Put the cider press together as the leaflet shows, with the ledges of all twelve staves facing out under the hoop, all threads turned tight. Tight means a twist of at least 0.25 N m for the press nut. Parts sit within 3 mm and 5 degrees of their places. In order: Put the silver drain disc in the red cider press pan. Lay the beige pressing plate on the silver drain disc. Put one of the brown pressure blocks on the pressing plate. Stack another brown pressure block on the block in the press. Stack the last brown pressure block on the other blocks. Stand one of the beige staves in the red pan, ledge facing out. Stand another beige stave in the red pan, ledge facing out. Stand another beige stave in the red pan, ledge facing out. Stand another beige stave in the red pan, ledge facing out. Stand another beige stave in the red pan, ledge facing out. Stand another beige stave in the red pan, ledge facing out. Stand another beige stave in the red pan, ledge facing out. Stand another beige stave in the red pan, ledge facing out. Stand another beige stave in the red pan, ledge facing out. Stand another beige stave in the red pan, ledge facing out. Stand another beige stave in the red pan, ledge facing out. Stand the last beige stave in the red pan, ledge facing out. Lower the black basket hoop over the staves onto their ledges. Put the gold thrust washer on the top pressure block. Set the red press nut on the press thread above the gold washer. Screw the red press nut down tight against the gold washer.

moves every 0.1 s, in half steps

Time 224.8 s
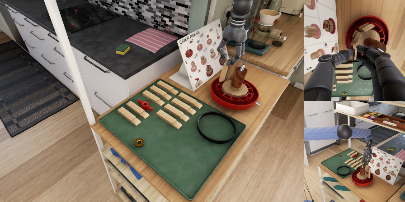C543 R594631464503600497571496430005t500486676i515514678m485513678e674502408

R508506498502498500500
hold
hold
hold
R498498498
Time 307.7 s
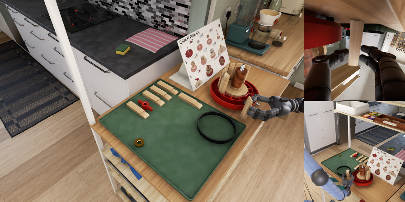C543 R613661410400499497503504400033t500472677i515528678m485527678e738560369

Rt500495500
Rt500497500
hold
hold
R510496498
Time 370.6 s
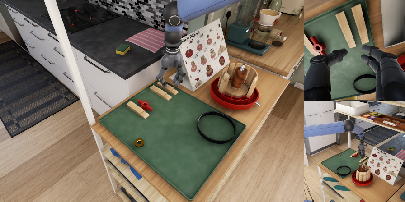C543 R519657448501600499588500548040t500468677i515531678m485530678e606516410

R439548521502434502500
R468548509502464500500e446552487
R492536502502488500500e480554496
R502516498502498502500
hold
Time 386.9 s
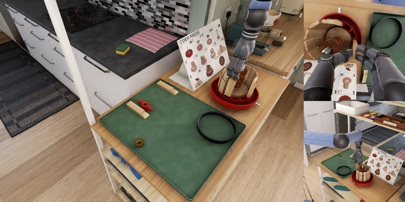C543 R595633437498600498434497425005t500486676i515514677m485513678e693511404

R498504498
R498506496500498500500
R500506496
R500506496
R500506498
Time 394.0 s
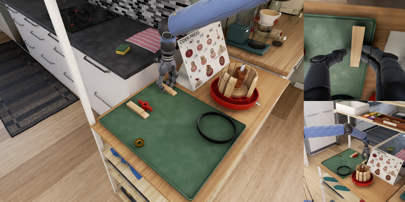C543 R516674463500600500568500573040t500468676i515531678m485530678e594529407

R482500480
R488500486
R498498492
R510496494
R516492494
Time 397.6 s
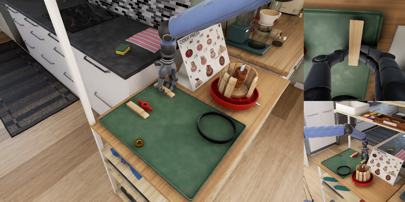C543 R517676459500600500570500572030t500473676i515525678m485524678e596530407

Rt500518494i500487496m500487496
Rt500516494m500488496
Rt500516494m500487496
hold
hold
R502476492500502500500
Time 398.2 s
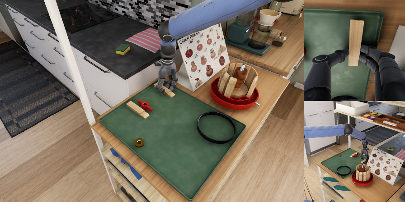C543 R517676459500600500570500571027t500475676i515524677m485523678e596530407

R508458486500508504500
R523454471498518512500e573470522
R541464453494530520500
R549470441491536524500
R550474439489538528500
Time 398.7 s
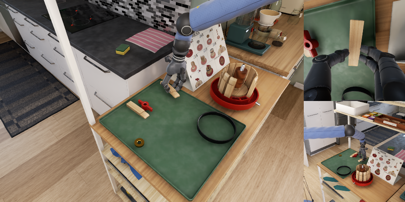C543 R525666449486599498583513554027t500475676i515524677m485523678e620523413

R550480437489538528500
R552482437487540528500
R552478433485540528500e654528494
R556478431483542530500e658534484
R558478429481542532500e659536474
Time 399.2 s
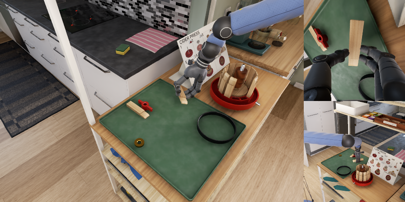C543 R536662434463593497590537523027t500475676i515524677m485523678e661528413

R564480430475542531500e661546462
R566478428471542533500e663548450
R570480428469544535500e660546440
R574480430467544535500
R580478434463542537500
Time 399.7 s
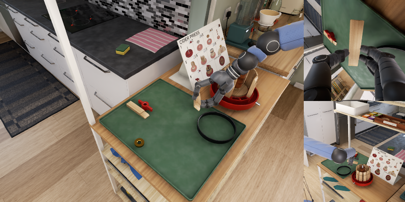C543 R555655415435576496573562472027t500475676i515524677m485523678e702538400

R590480438455540539500
R599482442449540543500
R607484451445540545500
R613488461441536545500
R615494477439530545500
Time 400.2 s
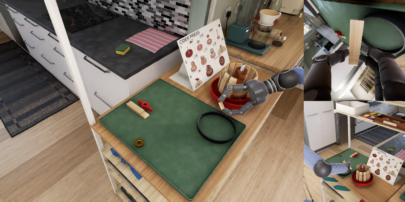C543 R578650404412548494537558428027t500475676i515524677m485523678e736542376

R612504493437526544500e547510451
R606512509439520543500e521520475
R596518520443514539500e500536492
R587522524449512535500e488550502
R577530522455510531500
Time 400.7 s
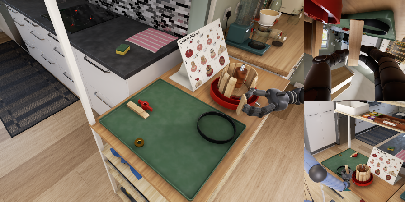C543 R606653408401510495506516401027t500475676i515524677m485523678e742547368

R566538516463508525500
R538540505478504517500
R514534498
R500520496
hold
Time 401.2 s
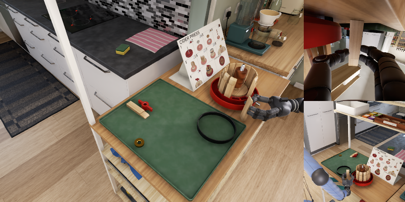C543 R613661409400500497503503400027t500475676i515524677m485523678e738559370

hold
hold
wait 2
R498498498
R496498498
hold
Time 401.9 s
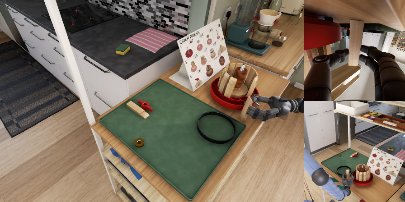C543 R613661409400499497503503400026t500475676i515524677m485523678e737560370

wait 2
Rt500508498i500493498m500493498
Rt500499500i500499500m500499500
Rt500499500i500501500m500501500
Rt500498500i500503500m500503500
Rt500497500i500504500m500504500
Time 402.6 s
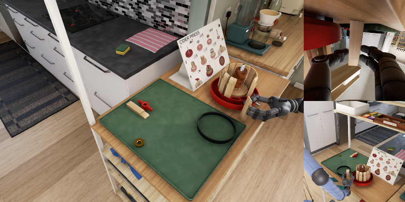C543 R612661409400499497503503400032t500472676i515527678m485526678e737560370

Rt500495500i500505500m500506500
Rt500496500
hold
hold
Ri500501500
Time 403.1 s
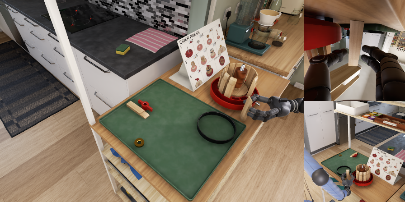C543 R612661409400499497503503400041t500468676i515531678m485531678e737560370

R510494498
R530490499
R544476499504494494500
R548456501514486486500e543438473
R536440503523480479500e551418465
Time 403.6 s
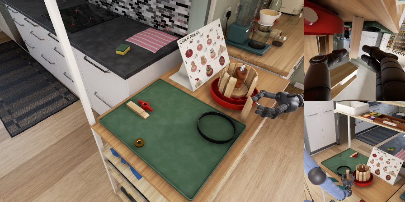C543 R621655410401506492509509401041t500468676i515531678m485531678e743553366

R518438500525476477500e545422467
R502440500523474477500
R498442500523476477500
R500442500525476475500
R500442498525474475500
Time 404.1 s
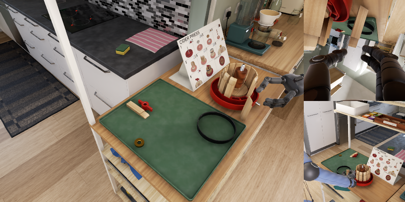C543 R623642410407529476532525409041t500468676i515532678m485531678e752535359

R498442498525472473500t500504500i500496500m500495500
R492446498527470471500t500511500i500489500m500488500
R486452500531468469500t500508500i500493500m500493500
R478466497533466465500t500504499i500496499m500496499
R472480497537462461500t500503500i500497500m500497500
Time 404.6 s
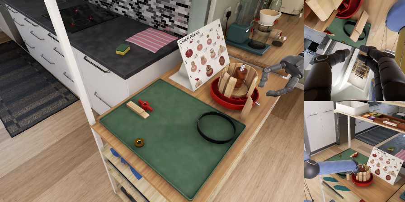C543 R621632410427560466561535429024t500476676i515523677m485523678e752531360

R466490495539460461500t500504499i500497499m500496499
R464494495539460461500t500499501i500501501m500500501
R464498493537460459500t500501500i500499500m500499500
R464498493539460459500t500507498i500494499m500494498e422502580
R466502493539460459500t500501500i500497500m500499500e418496576
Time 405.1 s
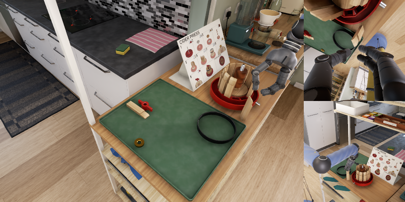C543 R613633410464589473590527467014t500482675i515519677m485518677e737533376

R468508493539462461500t500504499i500497499m500496499e412498576
R470518491537464461500t500497502i500501501m500502501e410498572
R474522491537464463500e406488570
R480520494531470471500e417478558
R486510496523480479500e435470542
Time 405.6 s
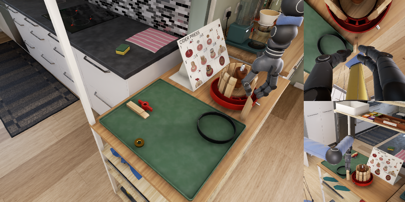C543 R609638410494600494600506498017t500479677i515520678m485519678e716530393

R492506496512488486500e459480525
Re480492514
hold
hold
hold
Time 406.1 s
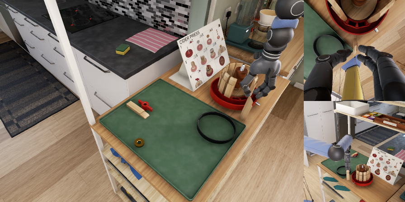C543 R608639410500600500600500503018t500479677i515520678m485519678e710527396

hold
R498498496
R498498494
hold
hold
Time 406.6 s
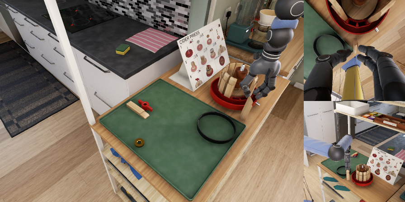C543 R608639409500600500600500503018t500479677i515520678m485519678e710527396

R502506498502502500500
R502516498502504500500e504496498
R502528498e496492504
R500532498e496498502
R500530496
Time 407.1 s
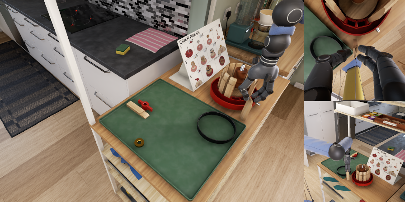C543 R608645410500600500600500501018t500479677i515520678m485519678e709526397

R500520496
R500508496
hold
hold
R498496498t500505500i500496500m500497500
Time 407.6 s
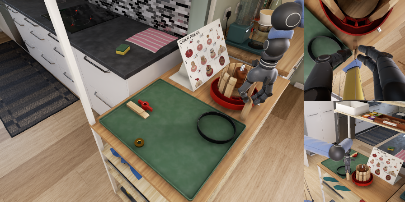C543 R608648409500600500600500501018t500479677i515520678m485519678e709527397

Ri500495500m500496500
Rt500506500i500495500m500496500
Rt500505500i500495500m500496500
Rt500503500i500495500m500496500
Rt500503499i500498499m500499500
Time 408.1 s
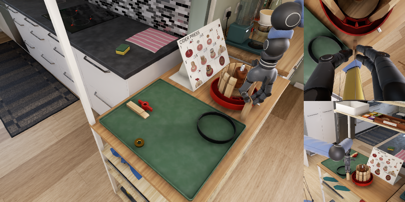C543 R608648410500600500600500501007t500485677i515514679m485515678e709527397

Rt500508496i500494497m500495498
Rt500514494i500491496m500491496
Rt500515493i500489495m500489495
Ri500488496
hold
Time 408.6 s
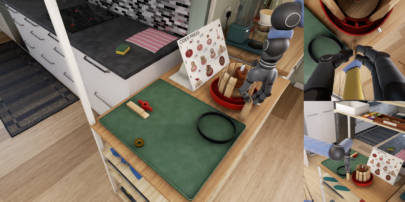C543 R608648410500600500600500501005t500487676i515514678m485514678e709527397

hold
hold
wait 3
R498476496500504500500
R498454496500512500500
R502432498500536500500
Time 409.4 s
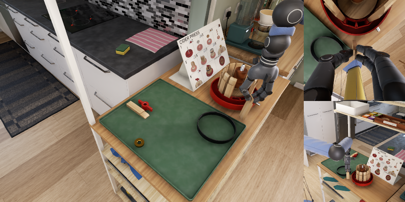C543 R608644410500600500600500498005t500487676i515514678m485514678e710526396

R506426500498562498500
R508430516498580498500
R507446534498586498500e502478496
R507462554498590498500
R506476568498590496500
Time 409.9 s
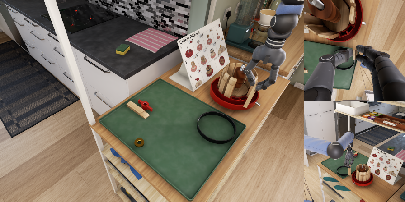C543 R610629416500600498576499435005t500487676i515514678m485514678e712520395

R508488572498584496500e486476508
R510498568500574496500e478456509
R515508550502546498500e488458504
R519518526502518498500e498478500
R516514508502504500500e500488498
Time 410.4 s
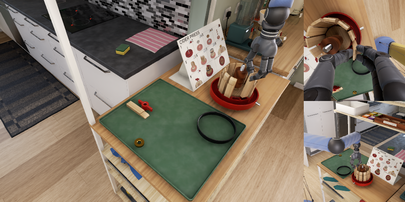C543 R613631432501600496533496406005t500487676i515514678m485514678e708513397

Re502498498
hold
R498498496
hold
hold
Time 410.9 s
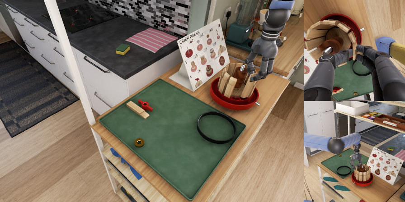C543 R614632432501600497533497406005t500487676i515514678m485514678e708512396

hold
R498498496500502498500
R498500498498504498500
R496502498
R498502498498504500500
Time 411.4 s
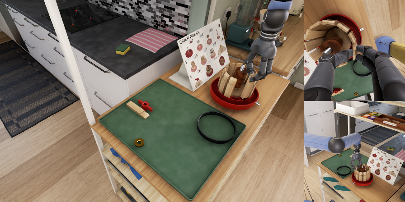C543 R614632432502600496531496405005t500487676i515514678m485514678e707512397

R498500498
R498500498500504498500i500488494
R496500496
R496502496500502498500
R498504498
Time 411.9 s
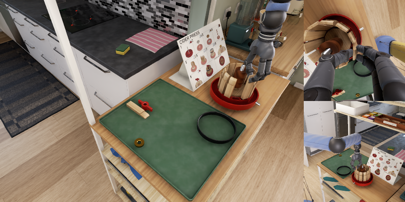C543 R614634432503600495528495404005t500487676i515514678m485514678e706513398

R500508498500502500500
R500508498
R500508496
R498508496
R498508496
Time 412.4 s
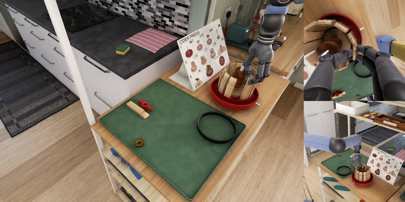C543 R614637433503600495528495404005t500487676i515514678m485514678e705514398

R500508498
R500508496
R500508496
R498506496
R498508498
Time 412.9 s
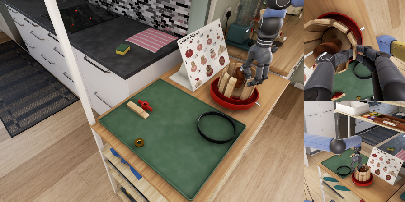C543 R614640433503600495528495404005t500487676i515514678m485514678e705515399

R500508498
R500496498
hold
hold
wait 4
R498500496
